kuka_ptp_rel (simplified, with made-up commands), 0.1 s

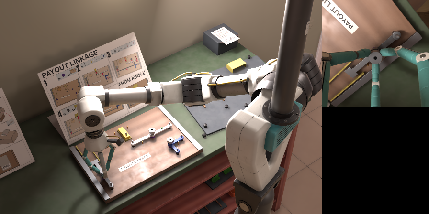R joints 56 -2 -60 67 -135 101 146, 515 157 57, 0 -1 -100, 1 100 -1, 19, tips 0 -16 199, 14 8 199, -13 8 199. Torso joints 469. Base. Camera -371 800 1395, 49 -53 -70, -76 -65 -4

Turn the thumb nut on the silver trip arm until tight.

GRIP(20.5)
SET_thumb({thumb_x 0.0, thumb_y -8.2, thumb_z 2.0})
SET_index({index_x 11.3, index_y 7.3, index_z 3.3})
SET_middle({middle_x -8.9, middle_y 9.0, middle_z 3.2})
